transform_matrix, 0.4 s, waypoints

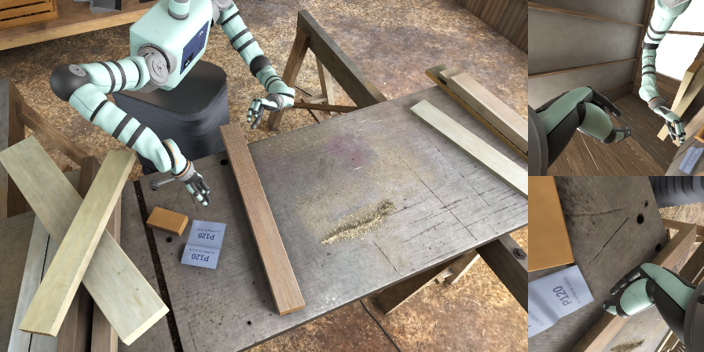R 452 -509 76, 69 -36 -63, -17 76 -63, 7, tips 13 25 104, 13 54 105, 6 36 62. L 480 -236 163, -3 -96 -28, 21 27 -94, 13, tips 13 -21 105, 13 -58 105, 5 -36 62. Camera 828 -969 1002, -22 54 -81, 92 39 0
right matrix: -0.704 -0.171 0.689 0.452 -0.540 0.759 -0.364 -0.509 -0.461 -0.629 -0.627 0.076; gripper: 0.007; thumb: 0.013 0.025 0.104; index: 0.013 0.054 0.105; middle: 0.006 0.036 0.062
left matrix: -0.977 0.210 -0.025 0.480 0.082 0.265 -0.961 -0.236 -0.195 -0.941 -0.276 0.163; gripper: 0.013; thumb: 0.013 -0.021 0.105; index: 0.013 -0.058 0.105; middle: 0.005 -0.036 0.062

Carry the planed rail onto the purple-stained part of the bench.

right matrix: -0.605 0.121 0.787 0.513 -0.225 0.922 -0.315 -0.471 -0.764 -0.367 -0.530 0.100; gripper: 0.008; index: 0.013 0.053 0.106
left matrix: -0.977 0.210 -0.026 0.480 0.082 0.265 -0.961 -0.236 -0.195 -0.941 -0.276 0.163; gripper: 0.014; thumb: 0.012 -0.021 0.105; index: 0.012 -0.057 0.106
